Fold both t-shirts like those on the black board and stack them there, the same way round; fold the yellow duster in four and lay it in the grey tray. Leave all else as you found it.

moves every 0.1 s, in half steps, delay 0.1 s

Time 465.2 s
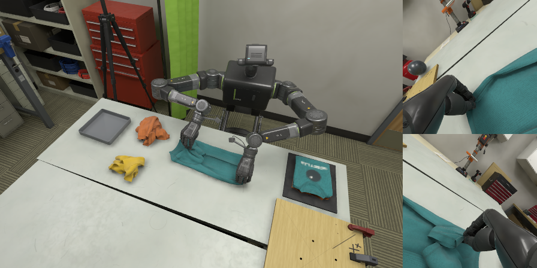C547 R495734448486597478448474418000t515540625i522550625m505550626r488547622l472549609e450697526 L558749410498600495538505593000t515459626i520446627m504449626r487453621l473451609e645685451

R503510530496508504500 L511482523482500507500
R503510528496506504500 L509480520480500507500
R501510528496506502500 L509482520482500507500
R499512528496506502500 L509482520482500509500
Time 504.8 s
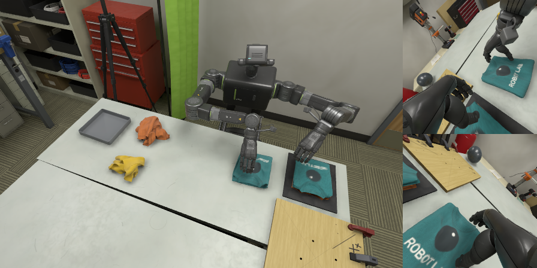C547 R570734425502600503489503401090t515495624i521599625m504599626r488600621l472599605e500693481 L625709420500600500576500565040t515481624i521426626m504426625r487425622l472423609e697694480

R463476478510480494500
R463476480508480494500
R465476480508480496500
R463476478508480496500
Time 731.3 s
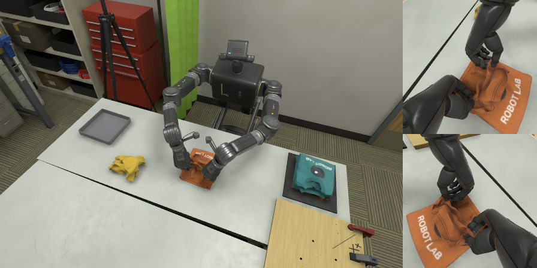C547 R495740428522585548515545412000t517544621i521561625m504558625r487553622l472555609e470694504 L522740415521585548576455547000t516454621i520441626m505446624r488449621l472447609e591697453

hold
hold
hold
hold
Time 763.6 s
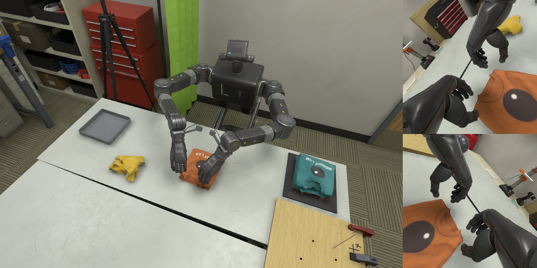C547 R488732418501600502510502401035t515522624i521571625m504572626r487572622l472574610e456688514 L518732405501600503581497558034t515478624i521429625m504428625r487428621l473426609e608692450

L506494510
R500498502502500500500
hold
hold
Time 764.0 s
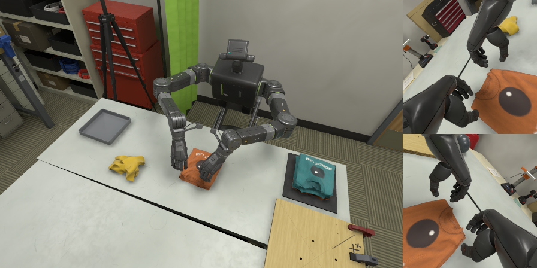C547 R489731420502600505510504401035t515522624i521571625m504572626r487572622l472574610e455688515 L519731407502600505581495558034t515478624i521429625m504428625r487428621l473426609e609690450

hold
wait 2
L500498500
hold
L500498500
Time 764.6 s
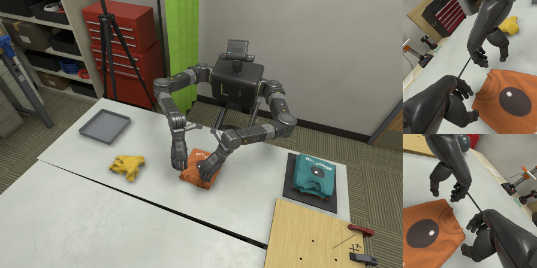C547 R489731420502600505510505401035t515522624i521571625m504572626r487572622l472574610e456688515 L519731406502600505581495558034t515478624i521429625m504428625r487428621l473426609e609690450

hold
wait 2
R504504504t500494500i500506500m500506500r500506500l500506500 L500504506t500506500i500494500m500494500r500494500l500494500
R506510504t500489500i500511500m500510500r500511500l501509500 L502512508t500511500i500489500m500489500r500489500l500491500
R508516506 L502516508
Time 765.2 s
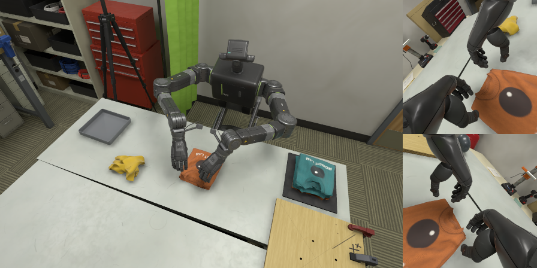C547 R489732420502600505510505401041t515519624i521575625m504575626r487575622l472577610e456688515 L518732407502600505581495558040t515481624i521426625m504425625r487425621l473423609e609691450

R508514504l500506499 L502514506l500495500
R508514504t500498500e502502498 L500512508l500497500
R508514504 L502514508
R508514506 L502516508l500499500
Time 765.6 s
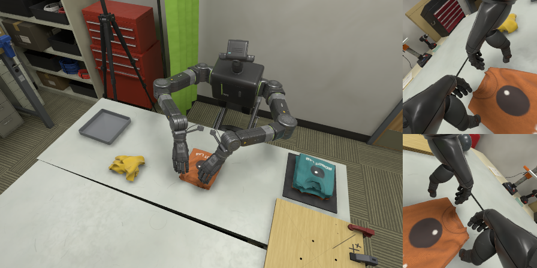C547 R490735420502600505510505401056t515511624i521582625m504582626r487583622l472585609e455689515 L518735408502600505581495558056t515489624i521418625m504417625r487417621l472416609e609692450

R506514506 L502516508
R506516506 L502514508
R508516504 L502514508
R508514504 L502514508
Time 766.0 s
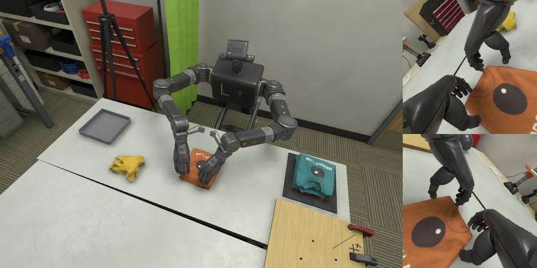C547 R492738421502600505510505401056t515511624i521582625m504582626r487583622l472585609e455690515 L519738409502600505581495558056t515489624i521418625m504417625r487417621l472415609e610694450

R508514504 L500514508
R504516504 L500516506
R502518504 L500518504
R500516502 L502518502
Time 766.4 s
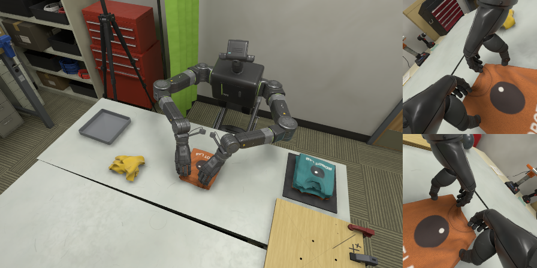C547 R493742421502600505510505401056t515511624i521582625m504582626r487583622l472585609e455691515 L519742410502600505581495558056t515489624i521418625m504417625r487417621l472415609e611696450

R502516502 L502516502
R502516502 L500516502
R502518502 L500516502
R500518502 L500516502
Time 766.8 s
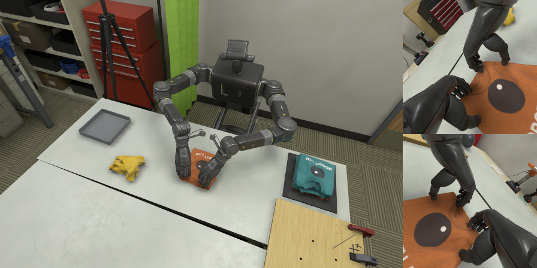C547 R493746421502600505510505401056t515511624i521582625m504582626r487583622l472585609e455693515 L519746410502600505581495558056t515489624i521418625m504417625r487417621l472415609e611698450

R500518502 L502518502
R500516502 L502518502e498504500
R500516502m500501500 L502516502
Rm500501500 L502514502
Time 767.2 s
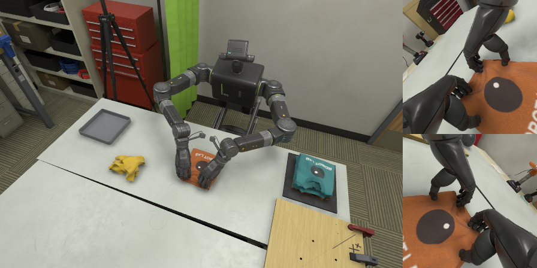C547 R493749421502600504510504401056t515511624i521582625m504581625r487583622l472585609e454695515 L519748410502600505581496558056t515489624i521418625m504418625r487417621l472415609e611699450

R500510502
hold
Rm500502500
Rm500502501 L502512502i500499501
Lm500499501
Rt501501501m500502502
Rt501506500i500495500m500496501r500495500l500493500 Lt500495500i500505500m500504501r500505500l500506500
